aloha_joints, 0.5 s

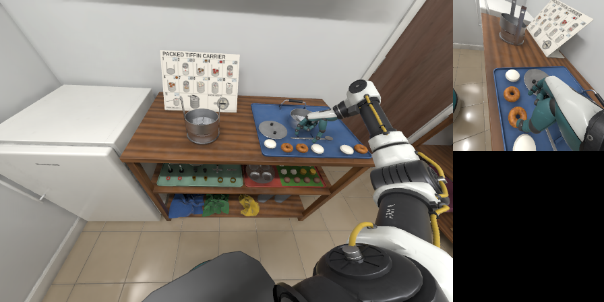R joints 34 73 67 101 -90 -38, 430 -590 82, -11 23 -97, 90 44 0, 41, tips 15 8 124, 15 85 125, 6 43 74, -10 40 66, -22 39 59. Torso joints 233. Base. Head -25 40. Camera 135 -43 507, 60 -32 -73, -42 -91 5
[0.592, 1.282, 1.171, 1.754, -1.577, -0.670, 0.43, 0.015, 0.008, 0.124, 0.015, 0.085, 0.125, 0.006, 0.043, 0.074, -0.010, 0.040, 0.066, -0.022, 0.039, 0.059, 0.233, 0.000, 0.000, 0.000, -0.439, 0.699]

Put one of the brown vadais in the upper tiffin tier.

[0.541, 1.313, 1.151, 1.808, -1.561, -0.714, 0.42, 0.015, 0.009, 0.124, 0.015, 0.085, 0.125, 0.006, 0.043, 0.074, -0.010, 0.040, 0.066, -0.021, 0.039, 0.059, 0.233, 0.000, 0.000, 0.000, -0.439, 0.699]
